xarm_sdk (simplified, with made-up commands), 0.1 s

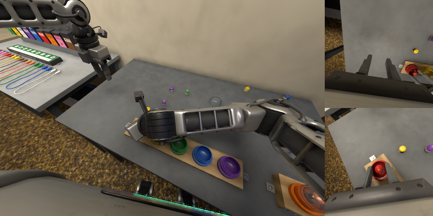R 316 145 63, 39 51 -77, 79 -61 0, 36. L 470 330 157, 0 0 -100, -30 -95 0, 40. Base. Head 10 51. Camera 115 13 429, 62 11 -77, 18 -98 0
right.set_servo_cartesian([316.4, 145.3, 62.7, 179.9, -40.0, 52.6])
right.set_gripper_position(279)
left.set_servo_cartesian([469.5, 330.1, 157.1, -179.9, 0.2, -17.4])
left.set_gripper_position(306)
base.move(0.0, 0.0, 0.0)
head.move(10.1, 50.7)

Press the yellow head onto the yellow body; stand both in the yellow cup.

right.set_servo_cartesian([324.2, 144.8, 85.3, 180.4, -39.3, 52.1])
left.set_servo_cartesian([469.5, 330.2, 156.9, -179.9, 0.2, -17.4])
head.move(9.9, 50.6)
